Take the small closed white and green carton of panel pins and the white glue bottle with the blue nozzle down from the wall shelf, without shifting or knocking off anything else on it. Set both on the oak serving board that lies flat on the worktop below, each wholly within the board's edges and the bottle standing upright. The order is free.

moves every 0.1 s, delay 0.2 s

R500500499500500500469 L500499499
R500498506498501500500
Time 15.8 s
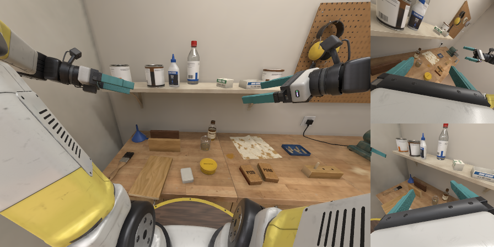C527 R560527361449533579575472560110e539495240 L445527375584534542552467421110e441490278

R500496517496502500500
R500495529493503500500
R501495537491504500500
R501493541490505500500
R501492544488506500500
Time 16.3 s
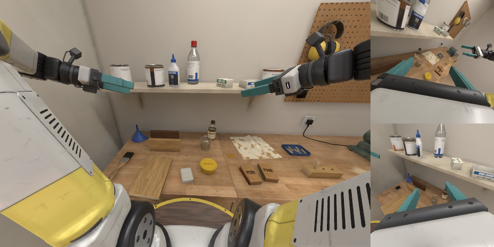C527 R559525371451540578577477560079e540493245 L445527375584534542552467421110e441490278

R500492546487507500500
R500493547487507500500 L501500498
R500494546487507500500
R500494546487507500500
R500495547489507500500
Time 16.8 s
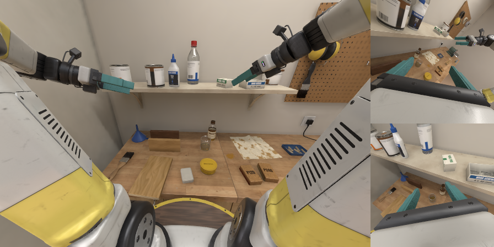C527 R559522396460558571583490555079e548488266 L445527375584534542552467421110e441490278

R500496547490506501500
R500496546493504501500
R499497544
R498499539
R499500535
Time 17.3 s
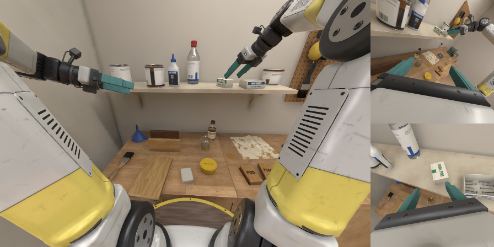C527 R559520423466571562588500548079e562490294 L445527375584534542552467421110e441490277

R500500530
R500501525
R499500516
R500500506
hold
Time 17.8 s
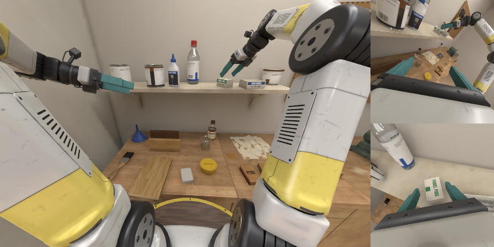C527 R558521440466571562588500548079e567497313 L445527375584534542552467421110e441490277

R500499498
hold
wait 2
R500498497
hold
hold
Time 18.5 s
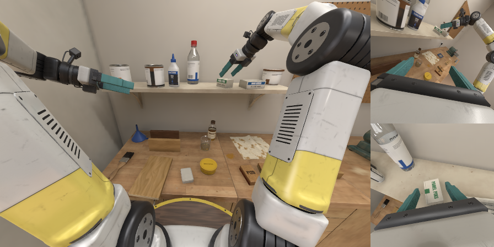C527 R558520441466570562588500547079e568498315 L445527375584534542552467421110e441490277

hold
R499509501
R497518503
R497521504
R497520504
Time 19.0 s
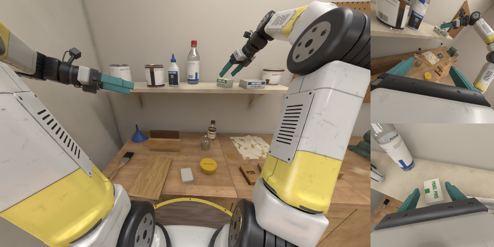C527 R558522441466571562588500548079e568497314 L445527375584534542552467421110e441490277

R498517503
R498513502
R499507500
hold
hold
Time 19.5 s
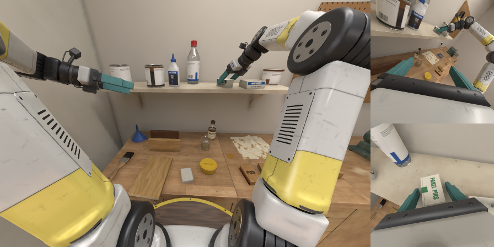C527 R556532443466570562588500547079e568498314 L445527375584534542552467421110e441490277

R500499499500500500472
hold
hold
hold
hold
hold
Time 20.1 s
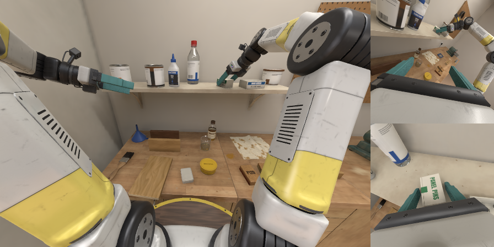C527 R556533444466571562588500547064e568498314 L445527375584534542552467421110e441490277

hold
R501499498500500500496
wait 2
R500499499
R500498498
R502489496
R504479491
R509479482
R512486475
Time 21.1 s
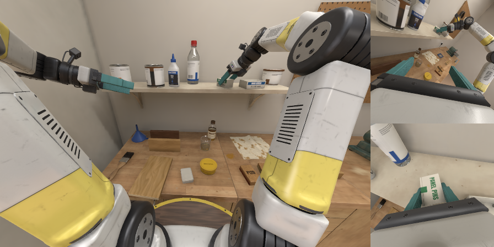C527 R556531443466571562588500547054e568497314 L445527375584534542552467421110e441490277

R509492482
R503497493
hold
hold
R492498486500499500500
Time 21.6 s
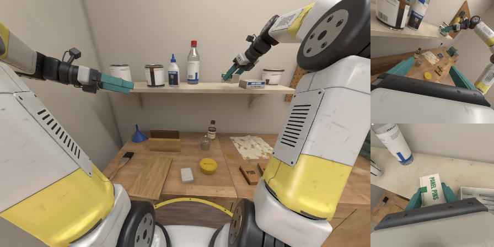C527 R560525436466571562588500547054e567495308 L445527375584534542552467421110e441490277

R482498473500497500500
R474497464500495500500
R469499460500492500500
R465504458500490500500
R462509458500490500500
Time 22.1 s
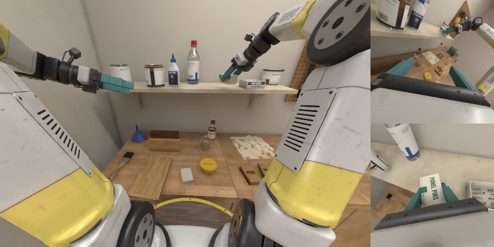C527 R553525426464571561586500551054e564492299 L445527375585534541552467421110e441490277

R461514460500490500500 L500499499
R461520463499489500500
R461526468499488500500
R461530472500488500500
R462534476500488501500
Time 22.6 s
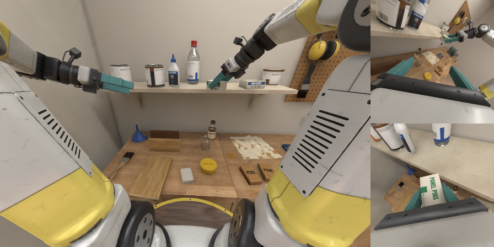C527 R533532405453571553575500566054e555488281 L445527375585534541552467421110e441490278

R463536478500488501500
R464537479500488500500
R464537479500488500500
R464537479500488500500
R464537480500488500500
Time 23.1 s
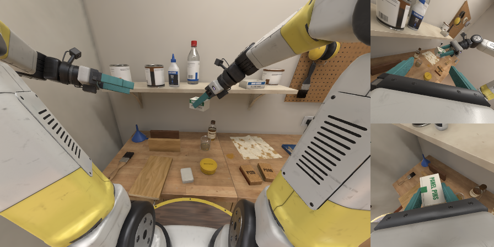C527 R512551392442570541558500581054e553488277 L445527375584534542552467421110e441490278

R464537479500488500500
R464537479500488500500
R465537479500489500500
R465537479500489500500
R465537479500488500500
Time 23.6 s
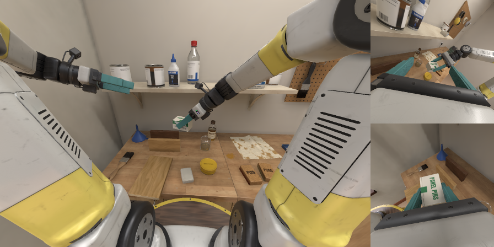C527 R492572382435571527538500592054e555488285 L445527375584534542552467421110e441490278

R464537479500488500500e506508540
R465537479500489501500e506510544
R466537480500489501500
R465537479500489500500
R467538480500490500500
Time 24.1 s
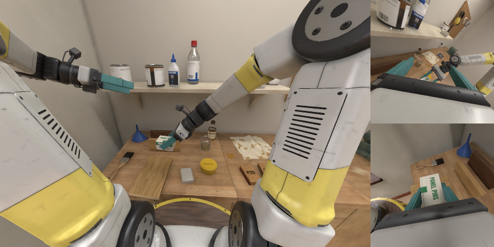C527 R472594371430571512517500598054e557492304 L445527375584534542552467421110e441490277

R472540483500490500500
R478541487500491500500
R486539491500493501500
R492535493500494501500
R498530496500496500500
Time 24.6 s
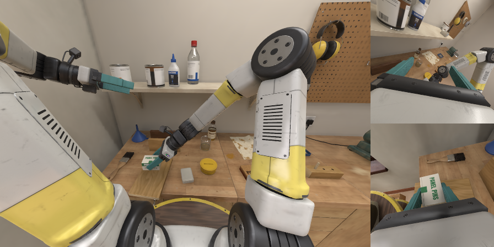C527 R455616361429571498498500600054e556504332 L445527375584534542552467421110e441490277

R500524498
R501513499
hold
R501499499
R501499499
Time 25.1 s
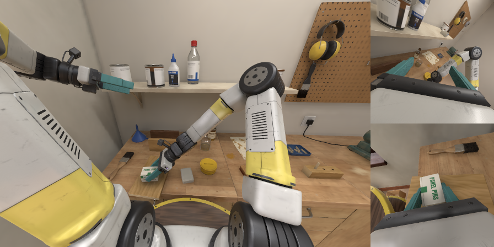C527 R453631359429570494492500600054e559519349 L445527375584534542552467421110e441490277

hold
hold
R501499500
R502499500
hold
hold
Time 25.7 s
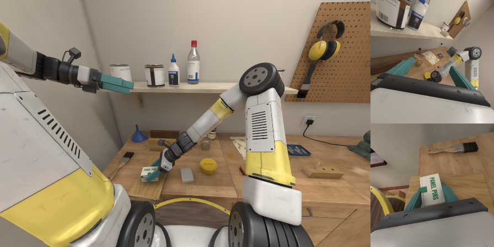C527 R453631360429571494492500600054e559519349 L445527375585534542552467421110e441490277

hold
R501500499
R501503499
R501504499
R501504499
R500504499
R501499499500500500500
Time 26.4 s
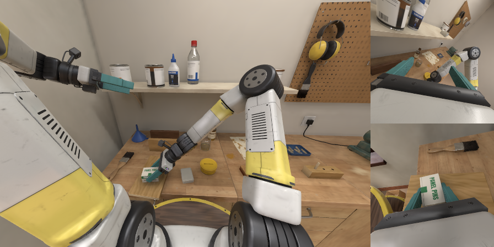C527 R453633360429571494492500600054e560521351 L445527375584534542552467421110e441490277

hold
hold
hold
hold
hold
R501499498500500500520
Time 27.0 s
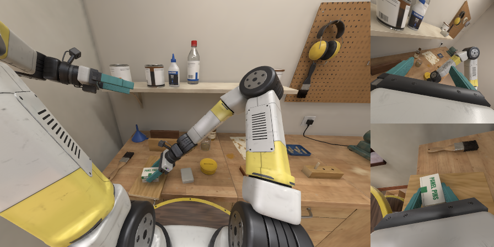C527 R453633360429570494492500600054e561521351 L445527375584534542552467421110e441490277

R500499498
hold
hold
hold
R501500499
hold
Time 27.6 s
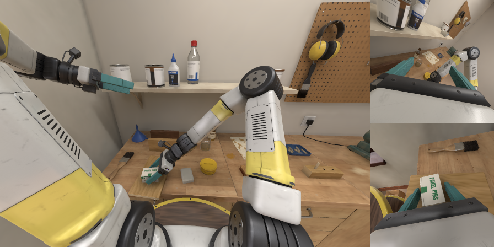C527 R453633360429570494492500600074e561521351 L445527375584534542552467421110e441490277

hold
R501497499
R504486499
R508474500
R511463502
R512456506
R512452512
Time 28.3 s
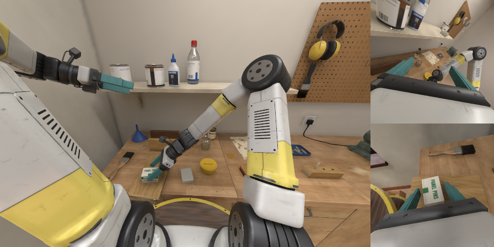C527 R455625360429570494492500600074e559514344 L445527375585534541552467421110e441490277

R513451518
R514452521
R513452521
R513452522500501500500
R513452522500503500500
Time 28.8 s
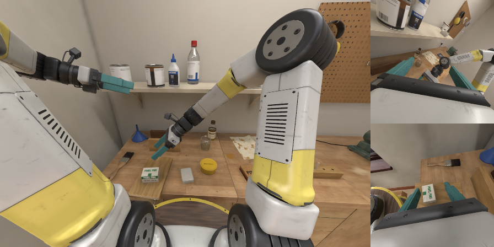C527 R462599369429571494492500600074e554497321 L445527375585534541552467421110e441490277

R513452523500506501500
R513452523500508501500
R513452523500510500500
R513452523500510500500
R513451524500510500500
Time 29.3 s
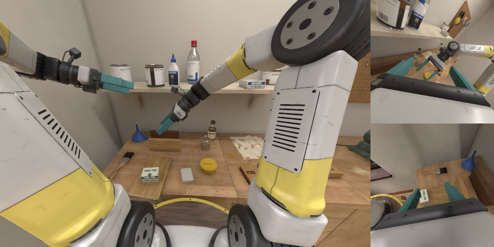C527 R469573382429571501502500600074e554493309 L445527375585534541552467421110e441490277

R514452524501511500500
R513452523501511500500
R513452523500511501500
R514453525500511501500
R516454527500511500500
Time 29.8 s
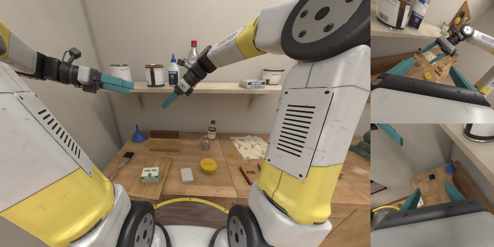C527 R476547396431571516522500597074e554491303 L445527375584534542552467421110e441490277

R518457530501511500500
R519460532501511500500
R520466535500510500500
R521474537500509500500
R521484536501508501500
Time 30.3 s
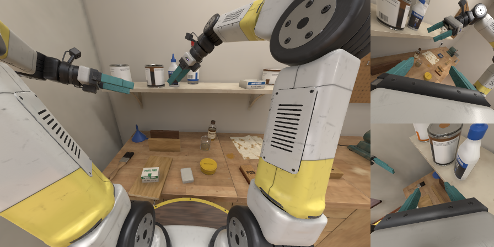C527 R485523412436571529542500591074e553492308 L445527375584534542552467421110e441490277

R520492532501507501500
R517498527500505500500
R514500522500503500500
R508501512501502500500
R503500503
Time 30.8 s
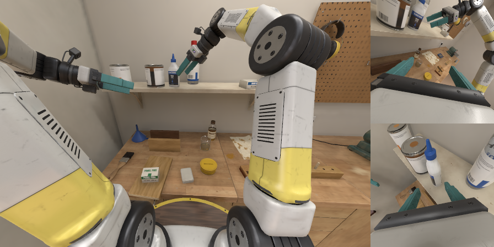C527 R495518431440571537553501585074e551498323 L445527375584534542552467421110e441490277

hold
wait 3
R500499498
hold
hold
R501499498
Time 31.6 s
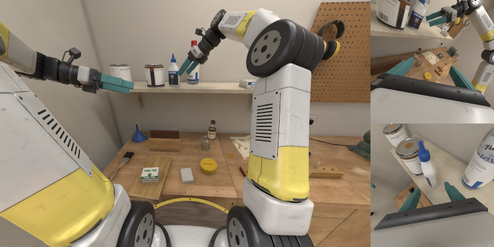C527 R496518433440571538554500584074e551499325 L445527375584534542552467421110e441490277

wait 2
R491503504500499500500
R482507510500498500500
R476509514500498500500
R476509515500498500500
R477509513
R480508511
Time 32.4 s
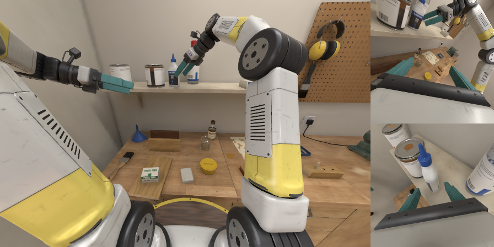C527 R489520437440571537552500586074e548502331 L445527375584534542552467421110e441490277

R484506509
R488504507
R494502504
hold
hold
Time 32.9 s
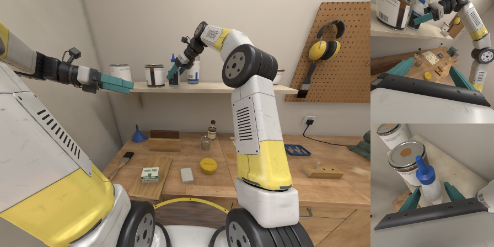C527 R479524443439571536551500586074e541508339 L445527375584534542552467421110e441490277

hold
hold
R501499498
R502499498
hold
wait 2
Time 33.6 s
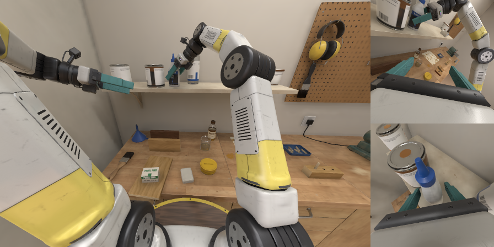C527 R478525444439571536551500586074e541508339 L445527375585534542552467421110e441490277

R501499498500499500463
hold
hold
hold
hold
hold
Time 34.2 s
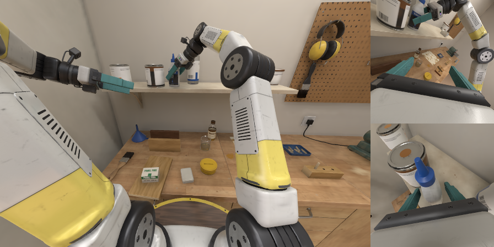C527 R478525443439571535550500587068e541508340 L445527375584534542552467421110e441490277

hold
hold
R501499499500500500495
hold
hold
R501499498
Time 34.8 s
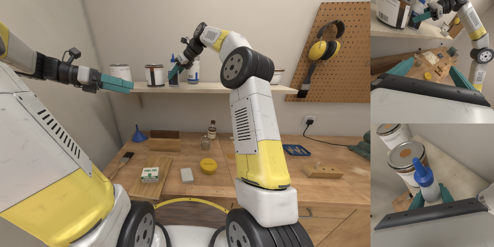C527 R478525444439571535550500587041e541509340 L445527375584534542552467421110e441490277

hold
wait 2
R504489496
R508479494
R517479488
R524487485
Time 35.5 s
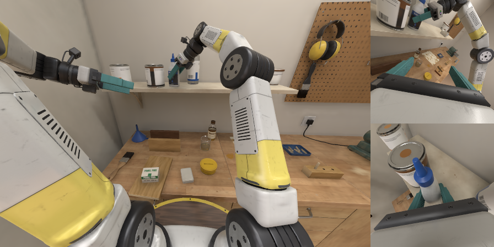C527 R479523443439571535550500587041e541509340 L445527375584534542552467421110e441490277

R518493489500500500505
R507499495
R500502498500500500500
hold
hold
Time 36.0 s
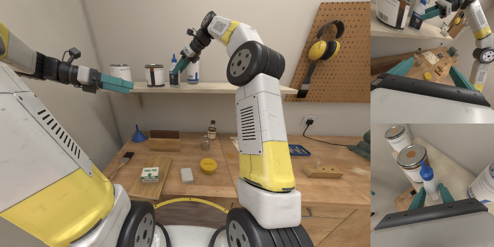C527 R486517439439571535550500586041e544506337 L445527375584534542552467421110e441490277

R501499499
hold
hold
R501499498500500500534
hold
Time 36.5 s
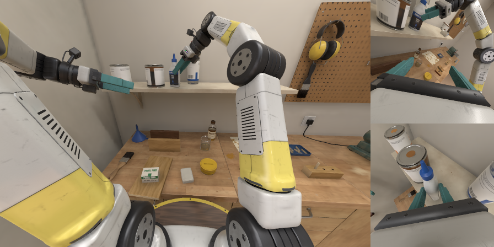C527 R486517439439571535550500586040e544506336 L445527375584534542552467421110e441490277

hold
hold
hold
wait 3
R494508503500501500500e502502502
R487516507500502500500
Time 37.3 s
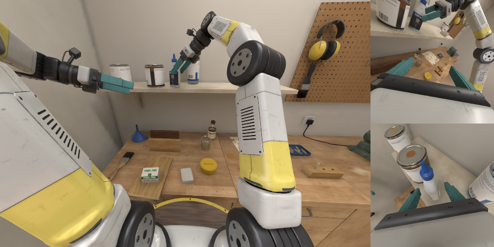C527 R486517439439571535550500586074e544506336 L445527375584534542552467421110e441490277

R486518507
R488514505
R494507501
R499501499
hold
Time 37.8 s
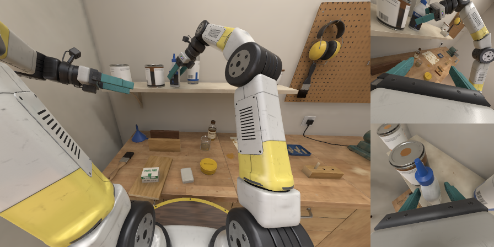C527 R480524442440571536552500586074e543507338 L445527375584534542552467421110e441490277

hold
R501499498501500500462
hold
hold
hold
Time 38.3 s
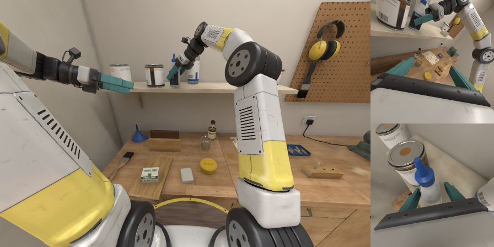C527 R480525442440571537552500586074e543507337 L445527375584534542552467421110e441490277

hold
hold
hold
R501499499500500500495
hold
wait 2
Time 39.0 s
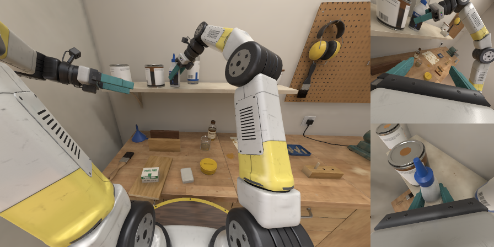C527 R480525442440571537552500586040e543507337 L445527375584534542552467421110e441490277

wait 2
R504489496
R508479493
R516479488
R523486485
R518492488
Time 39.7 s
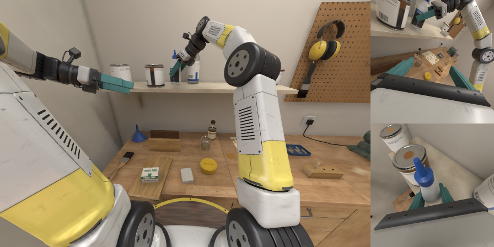C527 R482519441440571537552500586040e543507338 L445527375585534542552467421110e441490277

hold
hold
hold
R498498485
R494498470
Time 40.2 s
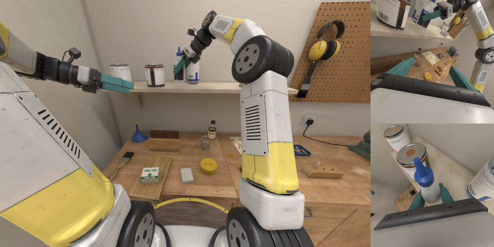C527 R487517438440571537552500586040e546504334 L445527375584534542552467421110e441490277

R491499458
R489503454
R487511453
R486520454
R485530460
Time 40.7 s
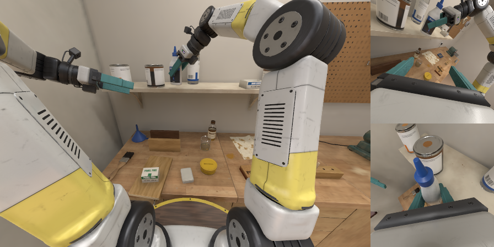C527 R482519420440571537552499585040e550495316 L445527375585534541552467421110e441490277

R484538467
R485544475499499500500
R486547482
R487549486500499500500
R487549487500499500500
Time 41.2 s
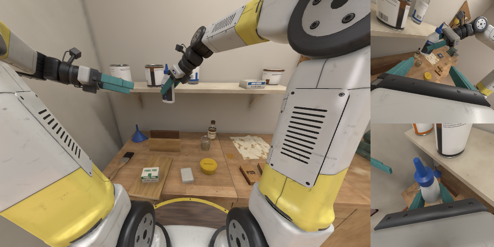C527 R474539402439571536552500586040e552489298 L445527375585534541552467421110e441490278

R488549488
R488549488500499500500
R487549488
R488549489500499500500
R487550488
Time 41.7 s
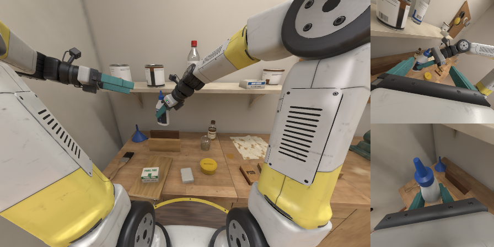C527 R466567396439571536550500587040e551490300 L445527375584534542552467421110e441490277

R488550488500499500500
R488550488
R489550490500499500500
R491548491
R493545492
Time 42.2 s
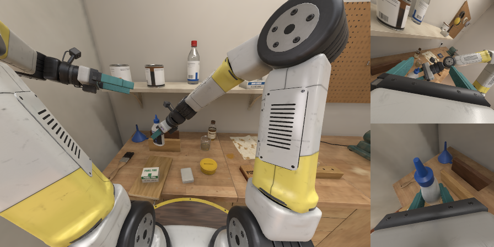C527 R458595391439571535549500587040e550494314 L445527375584534542552467421110e441490277

R496540494500499501500e517533548
R498534496e512531540
R499529497e509527532
R501523499e506523525
R501512499e503513514
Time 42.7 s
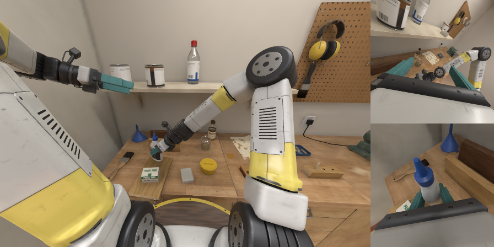C527 R455618388438571534548500588040e558510339 L445527375584534542552467421110e441490277

R501503498e501505505
Re499500501
hold
hold
hold
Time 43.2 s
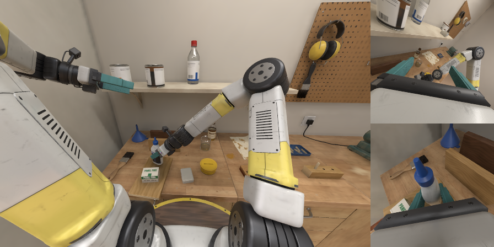C527 R455623388438571534548500588040e560516346 L445527375584534542552467421110e441490277

hold
R501499500
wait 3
R501500499
R501502499
R501504499
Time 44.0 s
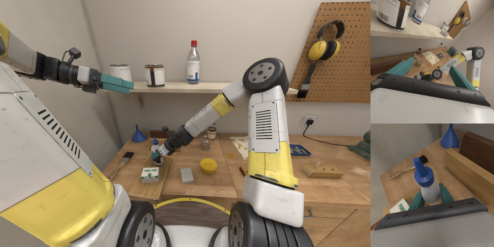C527 R455623388438571534548500588040e560516346 L445527375584534542552467421110e441490277

R500504499
R501504498
R501505498
R501499499
hold
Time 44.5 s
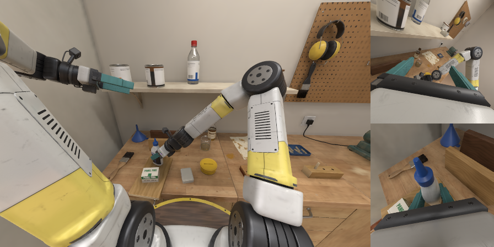C527 R455625388438570534548500588040e560518348 L445527375584534542552467421110e441490277

hold
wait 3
R501499498500500500524
hold
hold
hold
